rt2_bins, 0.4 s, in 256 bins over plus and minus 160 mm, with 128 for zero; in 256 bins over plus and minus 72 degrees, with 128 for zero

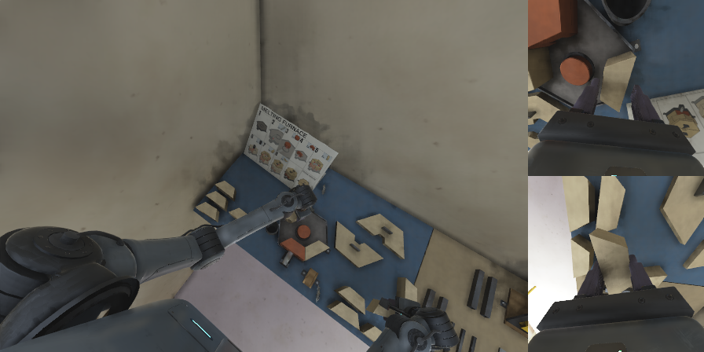R 351 -401 143, 0 -1 -100, 94 33 0, 45. L 473 48 99, 0 -1 -100, 49 87 0, 57. Base. Camera 209 35 973, 34 24 -91, 58 -81 0

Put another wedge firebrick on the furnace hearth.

0 162 208 131 128 128 188 167 116 179 137 128 128 167 101 128 128 128
